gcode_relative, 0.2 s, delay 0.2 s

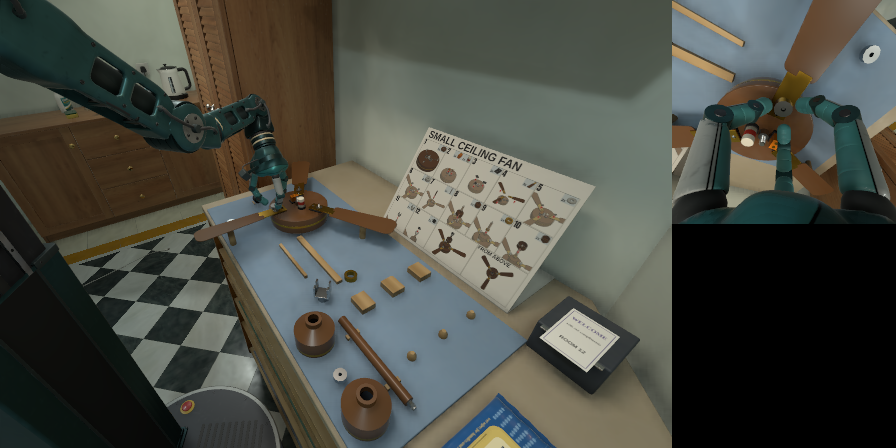R 299 404 103, -1 0 -100, -47 88 0, 34, tips 0 -25 152, 22 12 152, -22 13 153. Base. Camera 441 -378 566, 3 81 -58, 100 -6 -2

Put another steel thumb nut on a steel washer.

G91 G1 X-28.3 Y7.0 Z-1.4 A0.1 B0.2 C10.9 S33.7
